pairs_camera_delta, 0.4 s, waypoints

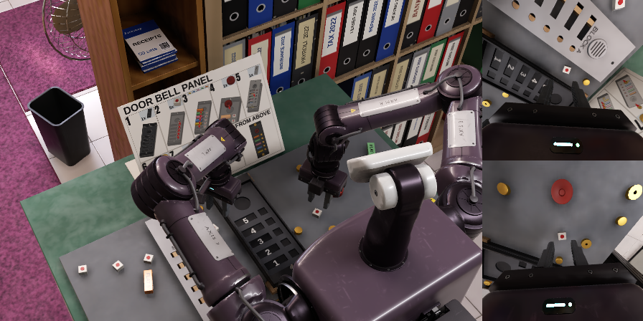R 201 102 1687, 0 64 77, 86 39 -33, 33. L -58 118 1630, 0 64 76, -87 -38 32, 36. Base. Camera 1441, 0 -64 -77

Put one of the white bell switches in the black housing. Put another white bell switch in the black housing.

R: position x=+0 y=+0 z=+0 | L: position x=-12 y=+22 z=+25 rotation rx=+0.3 ry=+8.2 rz=+9.9 grip=-3 | base forward=+0 left=+0 turn_left=+0.0
